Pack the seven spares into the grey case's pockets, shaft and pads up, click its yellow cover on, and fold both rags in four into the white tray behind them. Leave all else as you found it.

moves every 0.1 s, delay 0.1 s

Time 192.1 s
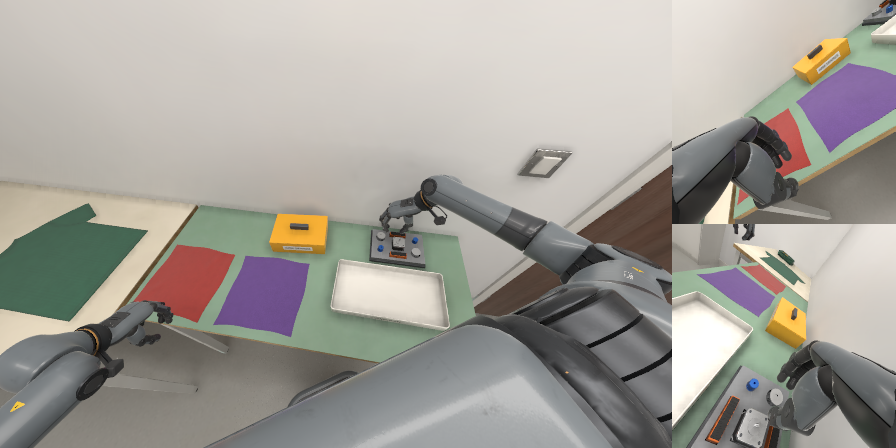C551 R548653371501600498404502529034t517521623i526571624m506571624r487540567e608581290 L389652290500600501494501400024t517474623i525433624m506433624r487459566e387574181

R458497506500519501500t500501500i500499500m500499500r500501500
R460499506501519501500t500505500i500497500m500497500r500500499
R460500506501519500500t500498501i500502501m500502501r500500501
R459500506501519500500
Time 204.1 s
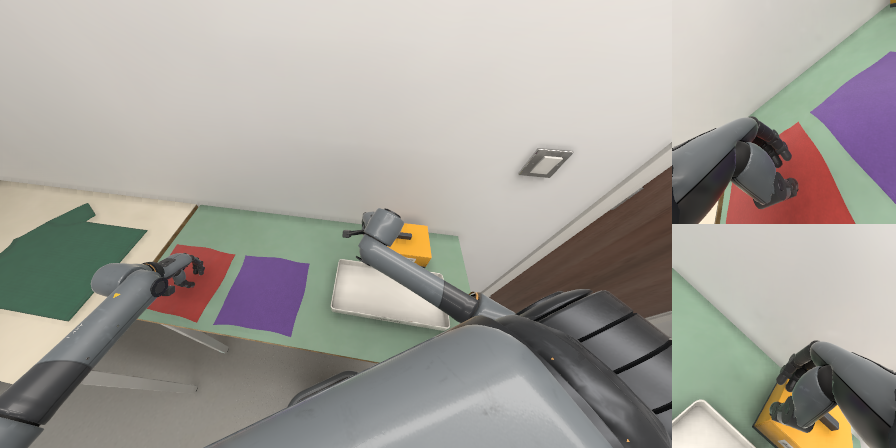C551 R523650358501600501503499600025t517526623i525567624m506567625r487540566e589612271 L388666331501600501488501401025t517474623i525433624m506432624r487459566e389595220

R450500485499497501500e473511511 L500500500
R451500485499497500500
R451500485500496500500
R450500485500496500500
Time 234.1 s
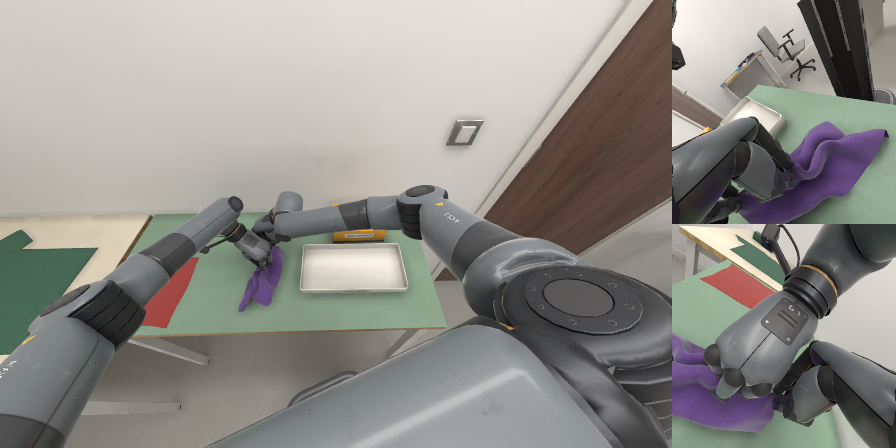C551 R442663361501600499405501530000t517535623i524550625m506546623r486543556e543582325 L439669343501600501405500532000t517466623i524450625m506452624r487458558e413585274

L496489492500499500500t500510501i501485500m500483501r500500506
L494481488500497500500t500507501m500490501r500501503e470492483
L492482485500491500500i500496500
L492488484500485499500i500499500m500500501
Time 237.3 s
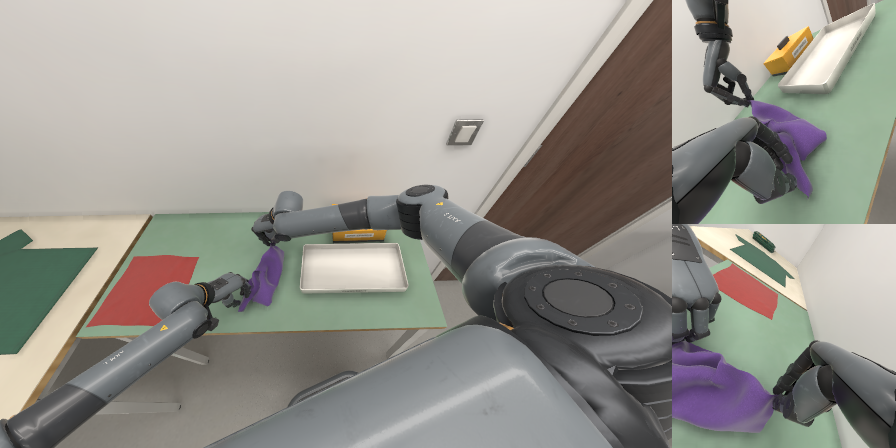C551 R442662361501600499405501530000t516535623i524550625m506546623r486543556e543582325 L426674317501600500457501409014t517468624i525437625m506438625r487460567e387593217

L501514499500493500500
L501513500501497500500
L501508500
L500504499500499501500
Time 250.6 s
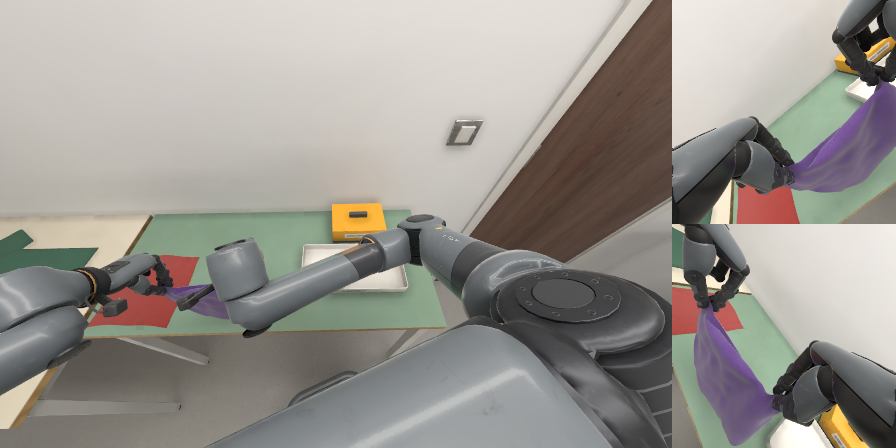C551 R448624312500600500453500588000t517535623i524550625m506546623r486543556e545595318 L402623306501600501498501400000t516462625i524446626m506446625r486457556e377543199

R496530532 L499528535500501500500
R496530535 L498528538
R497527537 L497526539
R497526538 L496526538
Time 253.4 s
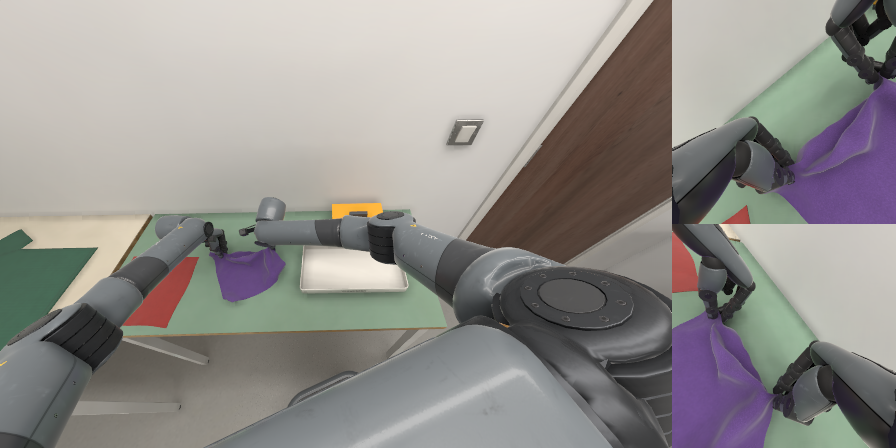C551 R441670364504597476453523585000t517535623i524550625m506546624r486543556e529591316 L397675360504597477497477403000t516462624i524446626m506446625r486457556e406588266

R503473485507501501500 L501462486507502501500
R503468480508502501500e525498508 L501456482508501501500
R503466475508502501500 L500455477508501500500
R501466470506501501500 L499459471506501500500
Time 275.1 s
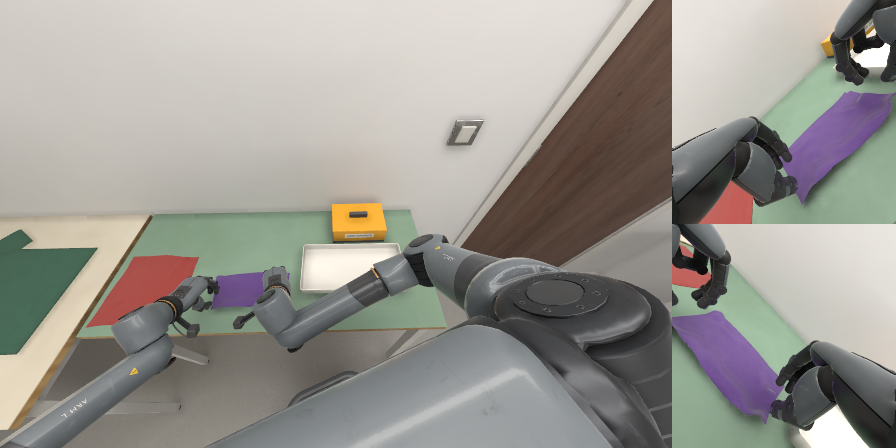C551 R455666320499599511467489594021t517528623i525565625m506565624r487540567e551602311 L407665314499599513489513401020t517472623i525435624m506435624r487459566e381581207

R495500509498483498500 L504500496497518501500
R495501510498482498500 L504501496498519501500
R496502510498482499500e505483513 L504500497498519501500
R496501510498482499500 L505501497497518501500
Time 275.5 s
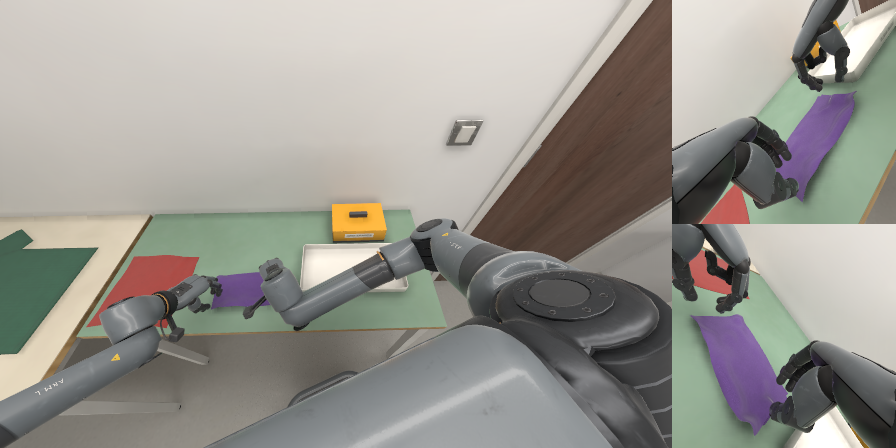C551 R453666324500600507444495582025t517526623i525568625m506567624r487540567e554596317 L409665313500600509463508407025t517474623i525432624m506433624r487459566e376569216

R495501511498482499500 L504500497498518501500
R496501510498483499500 L505501497498518500500
R495501509498483499500 L504501497497518500500
R495500510498482499500 L503500497497518501500e509469544
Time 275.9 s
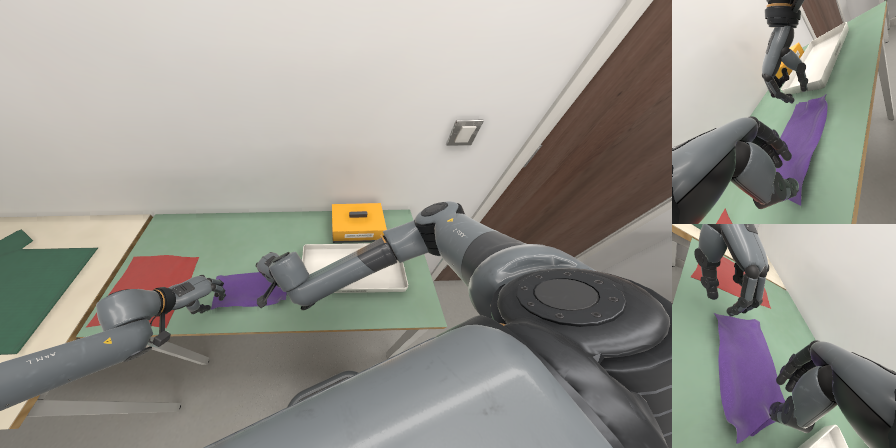C551 R451666328501600504423498564025t517526623i525568625m506567624r487540567e555589322 L411665311501600506439506421025t517474623i525432624m506433624r487459566e375555230

R495500510498482499500 L503501496497518501500
R495501509498482500500 L505502495497519500500
R493501509498482500500 L505501497498519500500e511491527
R491500509498482500500 L508501499498519500500e510497522
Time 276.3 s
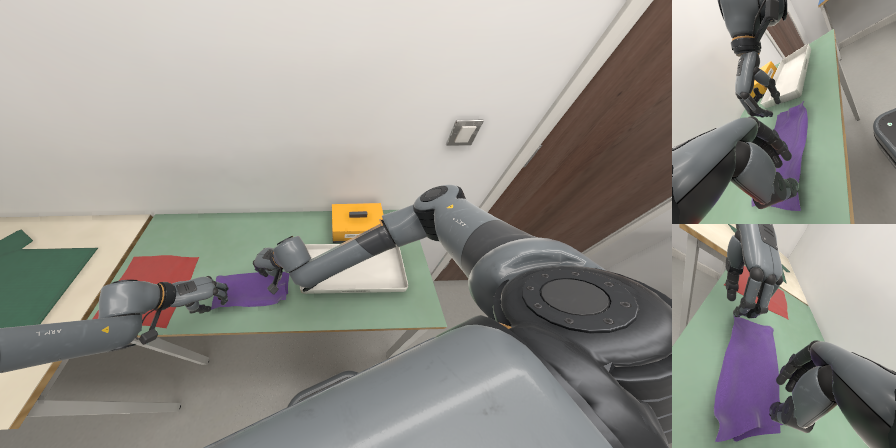C551 R448667332501600502409500541025t517526623i525568625m506567624r487540567e553582326 L412666309501600503420502441025t517474623i525432624m506433624r487459566e379545247

R485500507498483500500 L513502503498518500500e510503521
R479500505498483500500 L518501507498518500500e510507520
R472500503499483500500 L523501511499518500500e511509520
R468502501500484500500 L526502512499518500500e512511521
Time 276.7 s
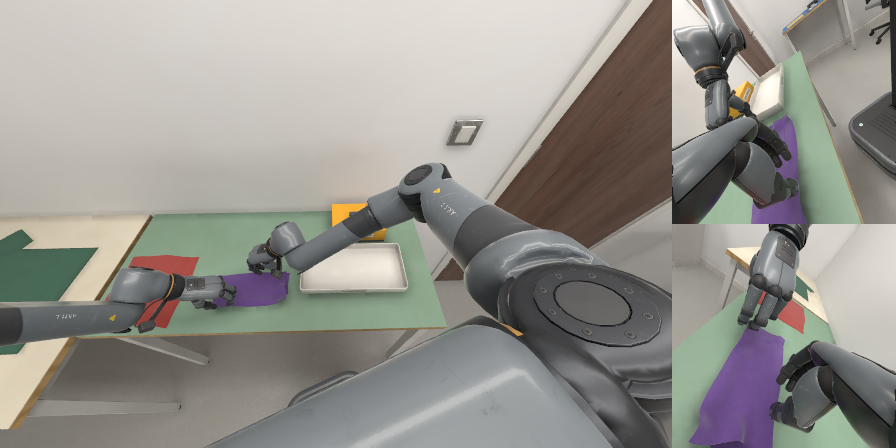C551 R442668335501600499401501515025t517526623i525568625m506567624r487540567e542572330 L418666310501600500406501465025t517474623i525432624m506433624r487459566e383546256

R470506500500487499500 L525505513500516500500
R475509501500490500500e425467475 L521509511500513500500e512516517
R482510502500493500500e441484472 L515513507500508500500e508520511
R490512503500496500500 L507516503500504500500e504521502
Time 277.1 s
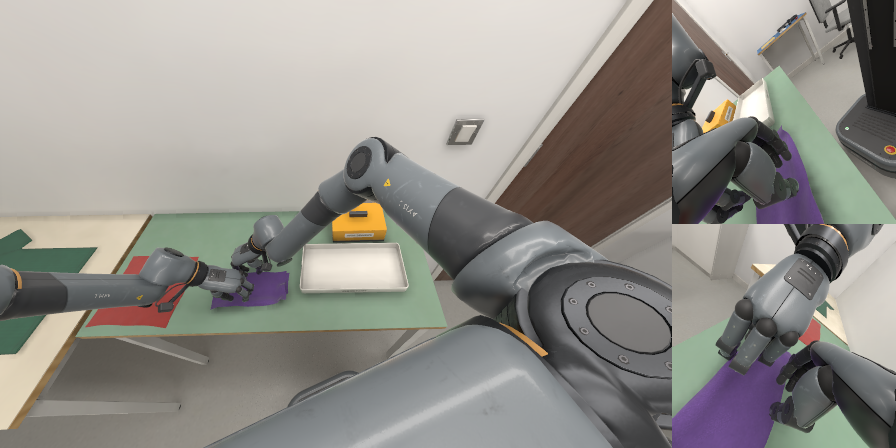C551 R431669336502600499400502496025t517526623i525568625m506567624r487540567e513557324 L427667315500600500401500487025t517474623i525432624m506433624r487459566e389551264

R498512499 L504512501
R501506500 L502505501
L501500502
hold
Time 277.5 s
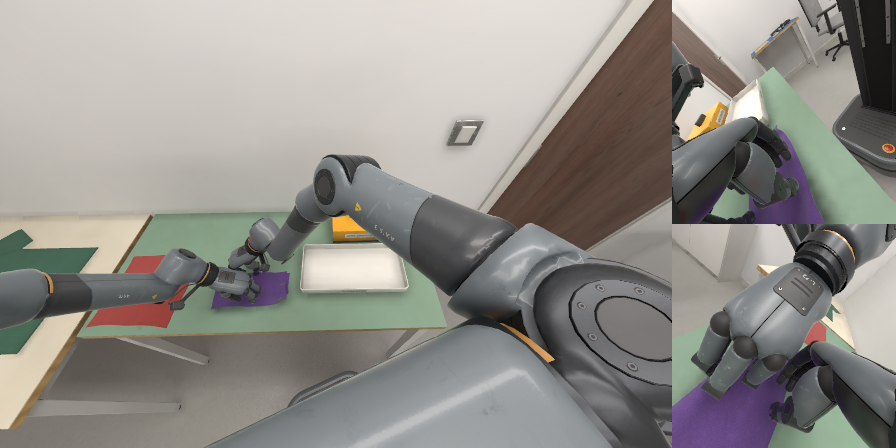C551 R428674337502600499400502491025t517526623i525568625m506567624r487540567e506560319 L430673316501600499400501493025t517474623i525432624m506432624r487459566e390557265

hold
L499500499
hold
L499500499
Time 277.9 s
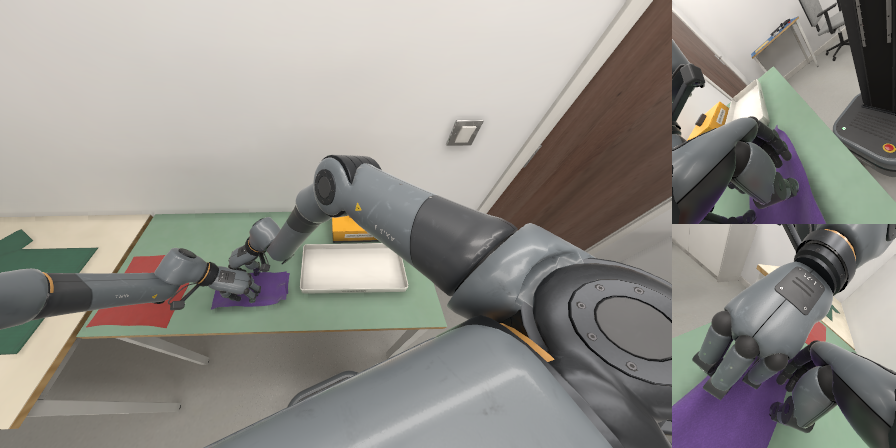C551 R428675337502600499400502491025t517526623i525568625m506567624r487540567e506560319 L430673316501600500400501492025t517474623i525432624m506432624r487459566e390557265

R500500499
hold
hold
R501506495501498500500e504508502 L502506498501499500500
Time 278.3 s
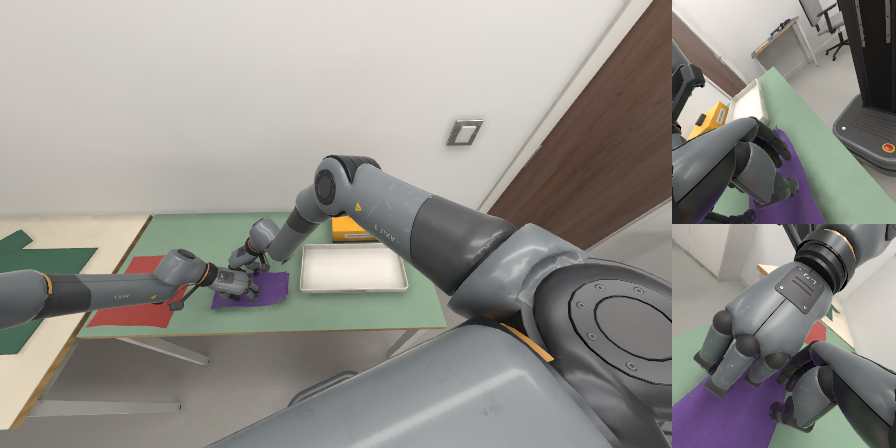C551 R427675337502600499400502491025t517526623i525568625m506567624r487540567e505560319 L430673316501600500400501492025t517474623i525432624m506432624r487459566e390557265

R502513491501497500500e506514501 L503513498502498499500e496516491
R502514494e504515499 L503515498
R500511498e500513497 L500512499501499500500
R500509500e499512497 L500509500
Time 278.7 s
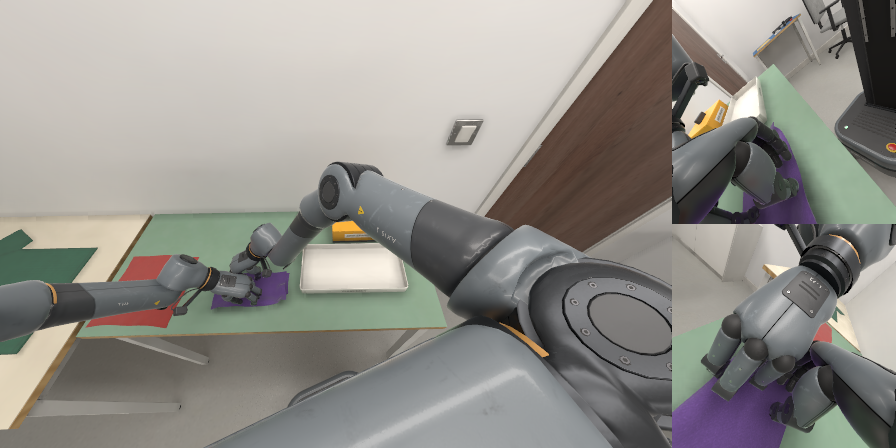C551 R428679334502600500401502489025t517526623i525568625m506567624r487540567e507564319 L430677316501600501400502491025t517474623i525432624m506432624r487459566e389562263

R500508500e501511497 L500507500
R500505500500500500500e501508498 L501505500
R501505500e501506499 L501504500
Re501505499 L500504500
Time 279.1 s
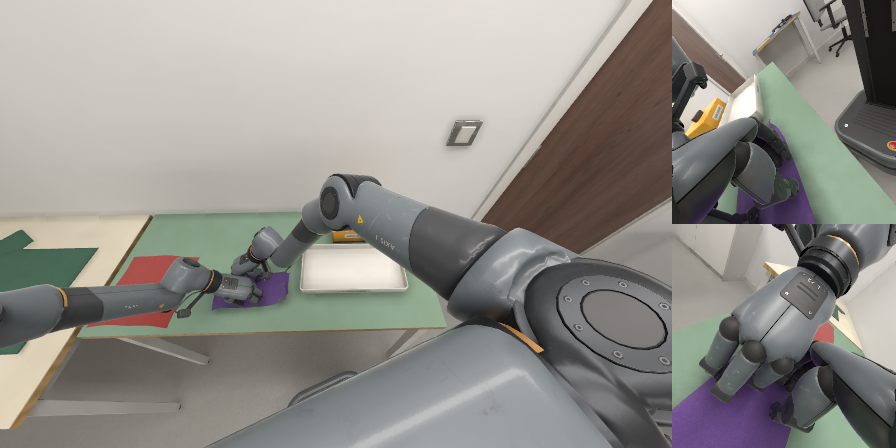C551 R427682334502600500401501488025t517526623i525567624m506567624r487540567e507568318 L430681316501600502400501490026t517475623i525432624m506433624r487459566e390565263

R501505500m500501501
hold
R502505500t500501500i500502500m500502501 L500504500t500499501
Li500500501
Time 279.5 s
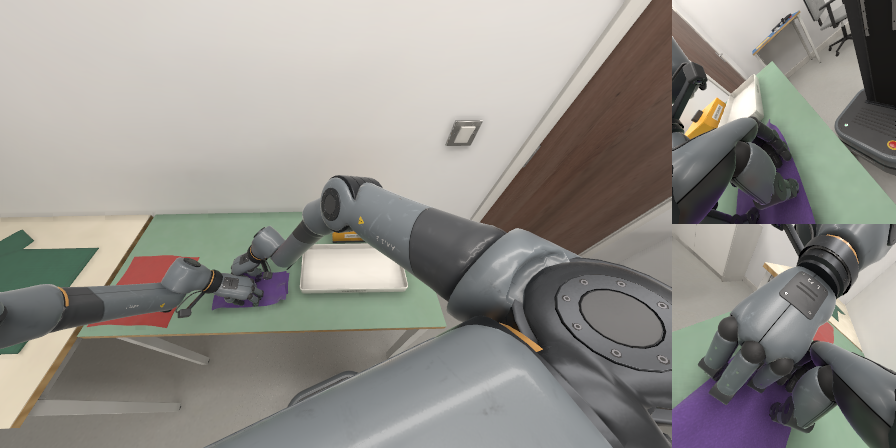C551 R427682335501600500401501488025t517525623i525567624m506567624r487540567e507569318 L430681316501600502400501490026t517475623i525433624m506433624r487459566e390565264

Rt500503500i500498500m500498500 Lt500497500i500501500m500502500
R501506500t500505500i499493500m500496500 Lt500493499i500505500m500504500
Ri499492500 Lt500493500i499505500
Rt500504500i500496500m500496500 Li500505500m500504500
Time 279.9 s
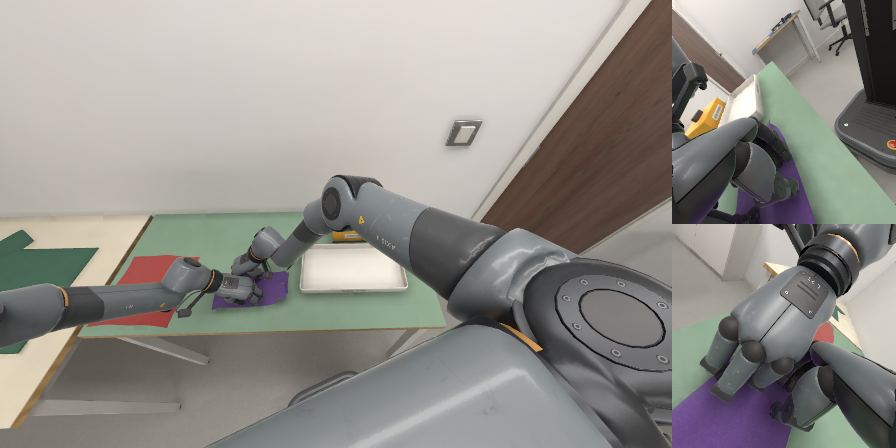C551 R427682335501600500401501488023t517527623i525567624m506566624r487540567e507569319 L430680316501600502401501490024t517474624i525433625m506434624r487459566e390565264

R501505500t500504500i500496500m500496500e503506501 L499504500t501495500i500505500m500504500
Rt500505500m500496500e503505501 Lm500504501
R502504500t500498500i500505500m500505501 L500503500t501494498i500502499m500501499
R502501500t500493500i501510500m500510501 L500499499t501497498i500499499m500498499
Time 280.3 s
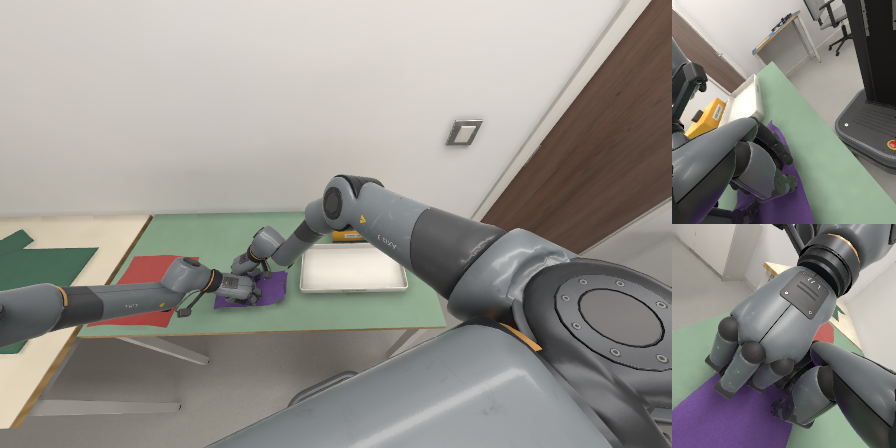C551 R427681335501600500401501488014t517530624i525560625m506560624r487540567e508569319 L430680316501600502401501490013t516469624i525440625m506439625r487459566e390565264

R500497500t500492499i501511499m500511500 L499496499t500504500i501494500m500494500
R500495500t500493500i501509500m500509500 L499494500t500510501i501491501m500492501
R500496499t500498500i500502500m500504500
Rt500501500i500498500m500499500 Lt500505500
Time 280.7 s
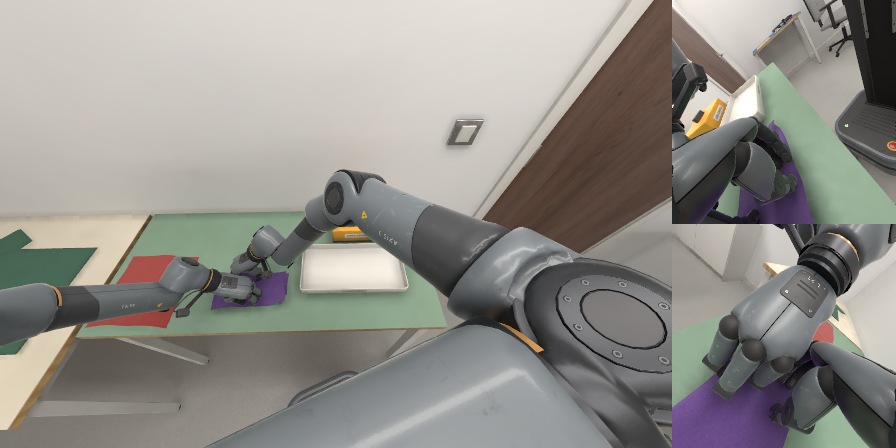C551 R428680334502600500401502489032t516523623i526572624m506572624r487540567e509567319 L431679315501600502401501490020t517471623i525435625m506434624r487459566e389563263

R500501500i500497500m500497500 L500501500
R500506500m500497500 L500505500
R500509500t500502500m500498500 L500509500t500496500i500504500m500503500
R500507500t500504500i500496500m500495500 L500507500t500495500i499506500m500505500
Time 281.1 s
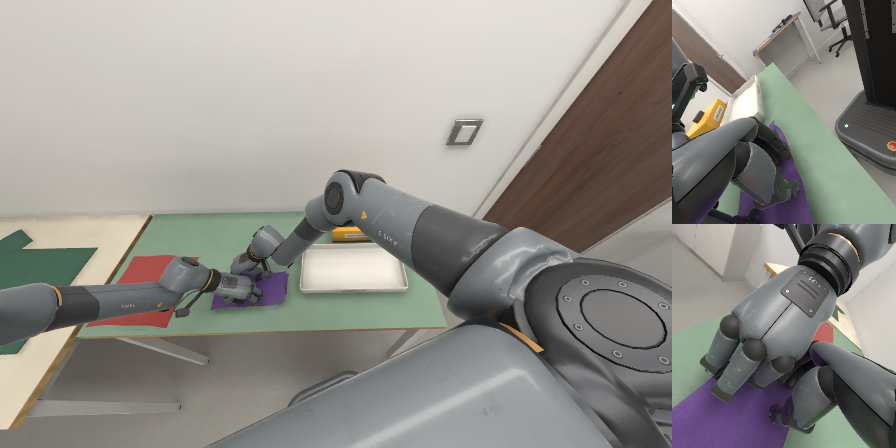C551 R428681334502600500401502488030t517524623i526570624m506570624r487540567e509568319 L431679316501600502401501490028t517475623i525431625m506431625r487459566e389564263

R501506500 L499505499i499506500m500505500
Rt500504500i500497500m500496500 L499504500t500496500i499507500m500505500
R501505501t500504500i500497500m500496500 Lt500496500i499507500m500505500
Ri500497500m500496500 Lt500495500i499507499m500505500
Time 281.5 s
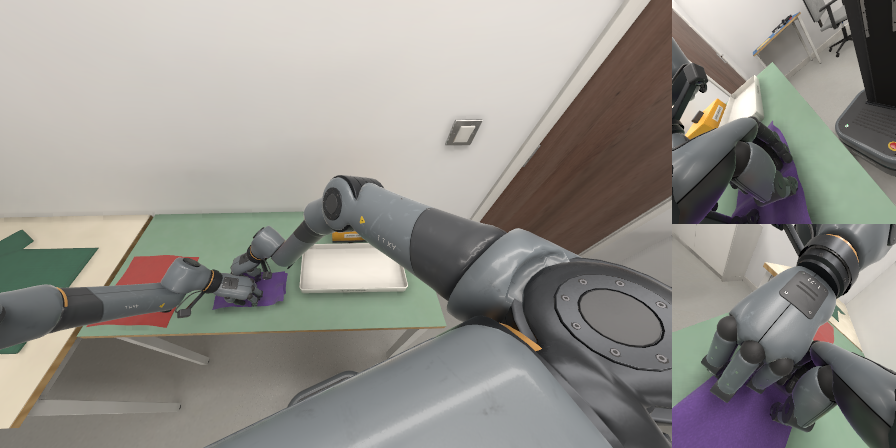C551 R427681335501600500401501488023t516526623i525566624m506565624r487540567e507569319 L431680316502600502400502490018t517472624i525437625m506437625r487459566e389565264

Rt500505500i500497500m500496500 L497504500t500495500i500502499m500506500
R501505500t500505500i500497500m500496500 Lt500495500m500505500
Rt500505500i500497501m500496501 Lt500495500m500506500
Rt500505500i500496501m500496501 Lt500494500m500506500
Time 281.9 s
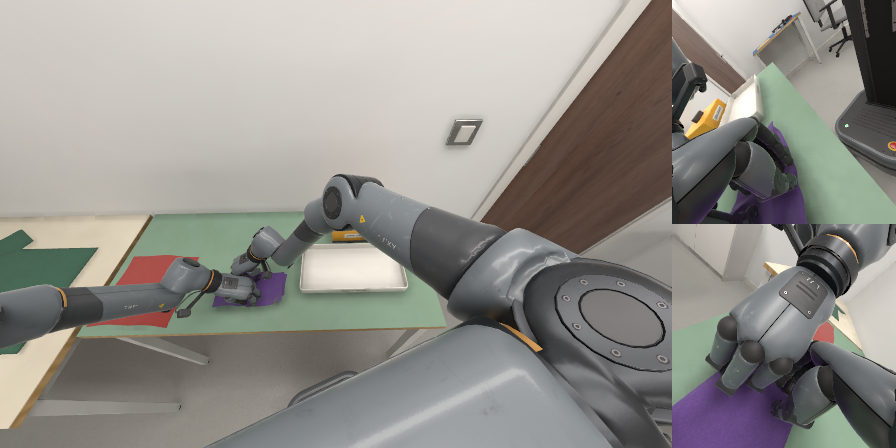C551 R427681335502600500401502488016t516529624i525563624m506561624r487540567e508569319 L431680316502600502400502490009t517467624i525441625m506442625r487459566e389565264

Rt500506500i500495500m500495500 Lt500493499m500501499
Rt500506500i499494500m500495500 Lt500493499
Rt500507500i499494500m500495500 Lt500493499
Rt501502499i499493499m500495500 Lt501493498i500502499m500504499
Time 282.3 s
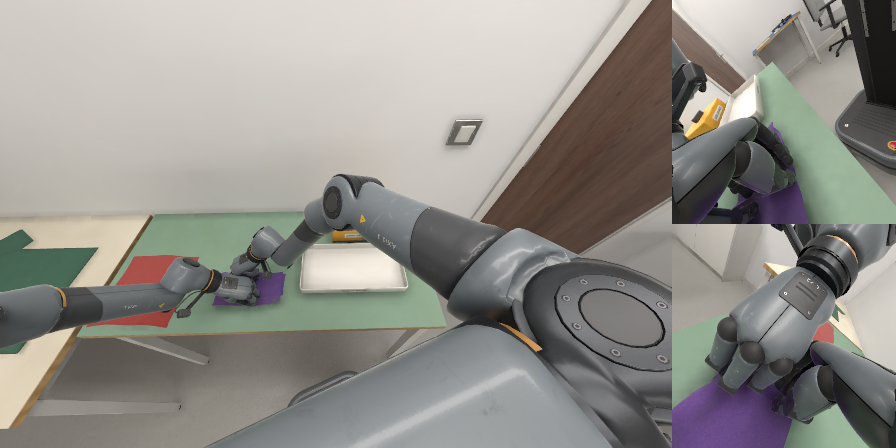C551 R427681335501600500401501488006t516534624i524558625m506555625r487540567e508569319 L430680316501600502400502490004t516463624i525441625m506444625r487459566e389565264

R502506501i499492499m500495500 L500503501t502483493i499508497m500510496r500500498
Ri499493499m500495500 Lt504474488i499513495m500515493r500500497
Rt501509498i500497499m500498499 L500503500t504474487i499513495m500515492
Rt502521494i499493496m500494496r500500497 Lt504476488r500500497
